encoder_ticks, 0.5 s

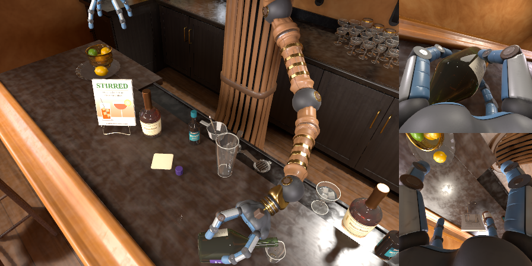R joints -40 105 74 114 70 98 13, 570 -380 378, 0 0 -100, 0 100 0, 195, tips 0 -110 179, 109 0 179, 0 109 179, -109 0 179. L joints 63 57 -62 49 109 -38 87, 922 688 84, 91 -22 -35, 21 -49 85, 89, tips 0 52 178, 54 -1 178, -2 -56 178, -55 -1 178. Torso joints 487. Camera 1240 927 908, -51 -52 -68, -71 70 0
1593,3246,2893,3343,2841,3159,2191,195,0,-110,179,109,0,179,0,109,179,-109,0,179,2769,2701,1337,2611,3285,1620,3035,89,0,52,178,54,-1,178,-2,-56,178,-55,-1,178,487

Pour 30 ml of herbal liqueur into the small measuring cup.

1593,3246,2893,3344,2841,3159,2190,195,0,-110,179,109,0,179,0,109,179,-109,0,179,2775,2702,1331,2623,3278,1622,3047,74,0,21,166,9,0,159,0,-9,158,-9,0,158,487
